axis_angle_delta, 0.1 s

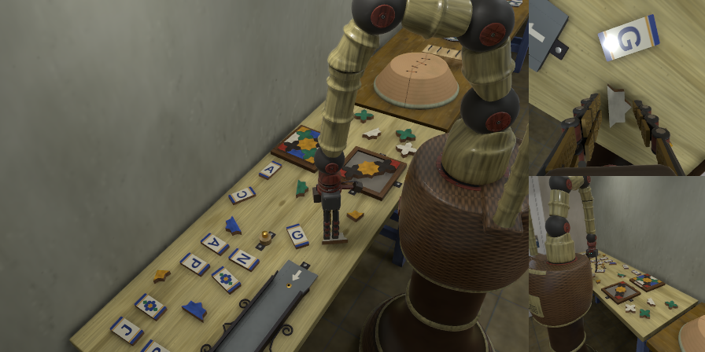R 401 96 908, -1 -2 -100, 32 -95 1, 47. Base. Camera 252 1015 1963, 26 -70 -67, -96 -28 -8

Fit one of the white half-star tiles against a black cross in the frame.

position: 0.1 0.2 -0.9; rotation: 0.91 -0.19 -0.38 1.1
base: 0.0 0.0 0.0
